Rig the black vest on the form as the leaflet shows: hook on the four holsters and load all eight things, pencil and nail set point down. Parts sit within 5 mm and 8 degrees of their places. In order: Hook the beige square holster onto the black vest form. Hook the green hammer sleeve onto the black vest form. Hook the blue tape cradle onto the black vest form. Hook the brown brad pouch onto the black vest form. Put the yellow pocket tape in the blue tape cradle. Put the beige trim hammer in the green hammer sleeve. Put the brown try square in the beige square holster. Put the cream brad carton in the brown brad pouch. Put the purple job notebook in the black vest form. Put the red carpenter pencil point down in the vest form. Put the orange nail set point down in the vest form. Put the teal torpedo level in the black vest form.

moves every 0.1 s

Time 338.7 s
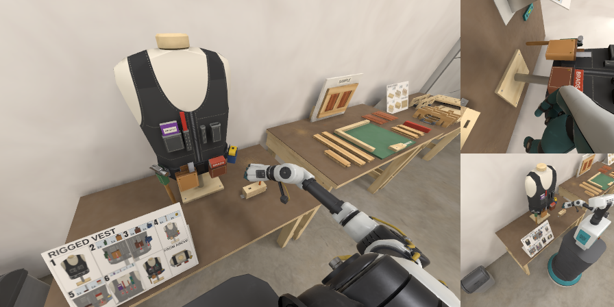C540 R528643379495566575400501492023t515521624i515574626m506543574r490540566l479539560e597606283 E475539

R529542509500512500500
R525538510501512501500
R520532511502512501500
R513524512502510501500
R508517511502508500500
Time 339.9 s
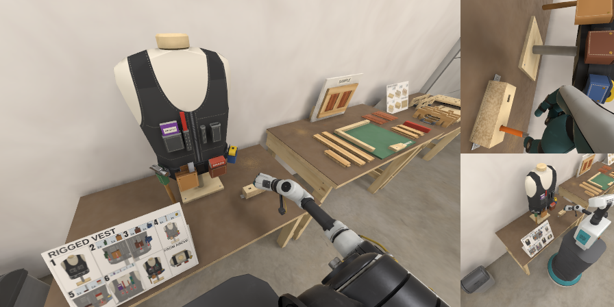C540 R543665387512565575401499516023t515521624i515574626m506543574r490540566l479539560e589616278 E475539

hold
hold
R499498500
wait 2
R500508508501500500500t500505500i500494500
R502517517
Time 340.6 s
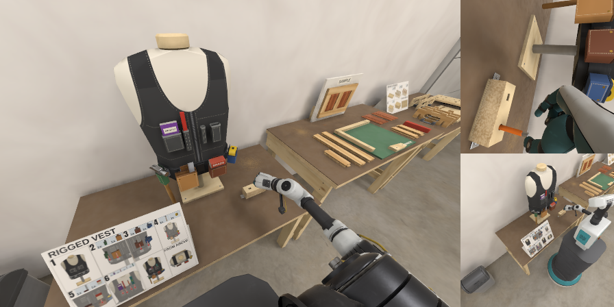C540 R543665389512564576401499516021t515522624i515572626m506543574r490540566l479539560e587618279 E475539

R503521522501500500500t500502500i500497499
R504519523t500505499i501493498r500500499l500500499
R502516519t500502500i500499500r499500500l500500499
R501510514t500501500r500500501l500499500
R500504507r500500501l500500501
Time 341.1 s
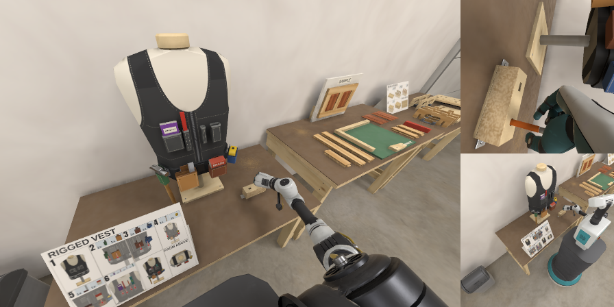C540 R545675399512564576401499516013t515527624i515567625m506543574r490540566l479539559e574622286 E475539

hold
hold
R500498499
hold
hold
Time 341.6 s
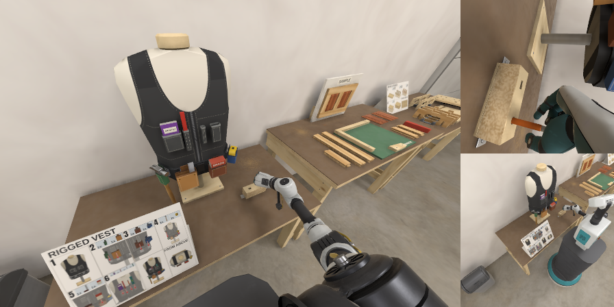C540 R545676400512564576401499516014t515527624i515568626m506543574r490540567l479539560e573622287 E475539

Rt500505500i500494500
hold
Ri501494500
Rt500504500i501493500
Ri501494500
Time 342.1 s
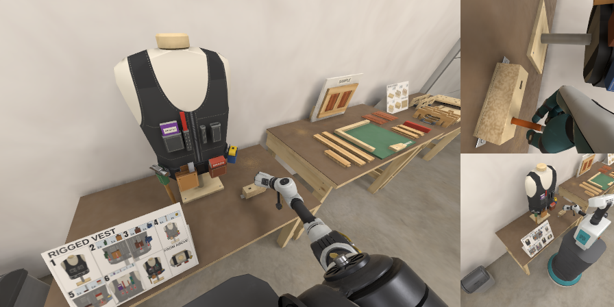C540 R545676400512564576401499516003t515533624i516559626m506543574r490540567l479539560e573622287 E475539

Rt500504500i501493500
Rt500504500i501493499
Rt500503499i500495498r500500499l500500499
Rt501507497i501492496m500500498r500500497l500500498
Rt501512495i502489495m500500497l501500497
